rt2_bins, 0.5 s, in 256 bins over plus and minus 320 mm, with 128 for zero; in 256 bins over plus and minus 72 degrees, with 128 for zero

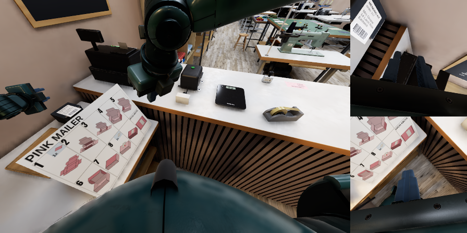R 391 47 365, 35 26 -90, 60 -80 0, 0. L 589 574 255, 87 31 -38, 35 14 93, 30. Base. Head -4 47. Camera 109 -5 577, 68 -4 -73, -6 -100 0

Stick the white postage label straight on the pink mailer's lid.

0 128 128 128 128 128 128 255 130 132 122 128 128 128 186 128 128 128 128 128
